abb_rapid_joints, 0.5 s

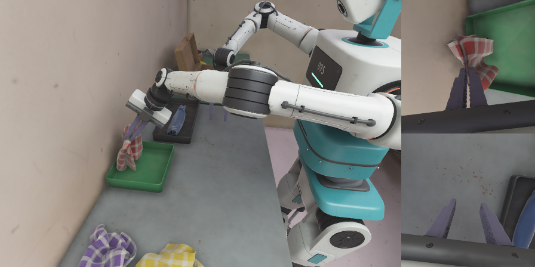R joints 112 47 -125 115 96 -67 -27, 407 -219 112, 0 0 -100, 100 -1 0, 50. L joints 99 4 -117 61 -101 54 -24, 699 35 155, 56 0 -83, -83 0 -56, 6. Torso joints 388. Base. Camera 409 623 624, 7 -81 -58, -99 -11 4
T_ROB_R: MoveAbsJ [111.9,46.8,-125.0,115.2,96.3,-67.2,-26.8], vmax, fine, tool0;
T_ROB_R: g_MoveTo 49.6;
T_ROB_L: MoveAbsJ [99.2,4.2,-117.1,60.5,-100.7,54.0,-24.2], vmax, fine, tool0;
T_ROB_L: g_MoveTo 6.2;
Set_torso [388.2];
Set_base [0.0,0.0,0.0];

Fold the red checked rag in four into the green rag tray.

T_ROB_R: MoveAbsJ [112.0,47.1,-125.1,115.3,96.2,-67.2,-26.9], vmax, fine, tool0;
T_ROB_L: MoveAbsJ [99.5,4.6,-117.1,61.2,-100.8,54.0,-23.9], vmax, fine, tool0;
Set_base [0.5,0.0,-0.2];
